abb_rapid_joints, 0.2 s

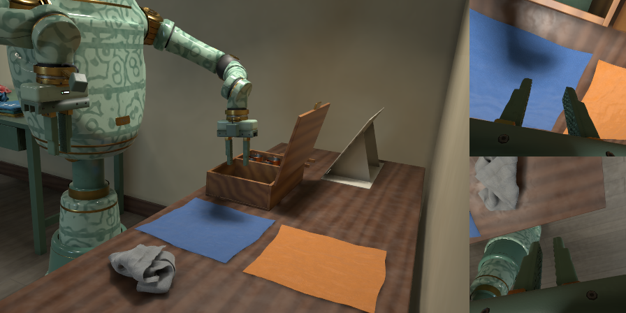R joints 71 84 -75 125 119 -105 76, 327 -381 300, -1 1 -100, -4 -100 -1, 16. L joints 65 34 -83 97 90 -92 5, 460 136 174, 13 -7 -99, 99 7 12, 40. Torso joints 480. Base. Camera 944 -900 516, -41 87 -28, 89 45 7
T_ROB_R: MoveAbsJ [71.4,84.0,-74.8,125.1,118.9,-105.2,76.4], vmax, fine, tool0;
T_ROB_R: g_MoveTo 15.8;
T_ROB_L: MoveAbsJ [65.1,34.2,-83.3,97.4,89.5,-92.4,4.8], vmax, fine, tool0;
T_ROB_L: g_MoveTo 40.1;
Set_torso [480.1];
Set_base [0.0,0.0,0.0];

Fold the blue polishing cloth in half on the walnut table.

T_ROB_R: MoveAbsJ [71.4,84.0,-74.8,125.1,118.8,-105.1,76.3], vmax, fine, tool0;
T_ROB_L: MoveAbsJ [66.1,33.1,-84.0,96.3,95.5,-97.3,3.1], vmax, fine, tool0;
Set_base [0.0,0.1,0.0];
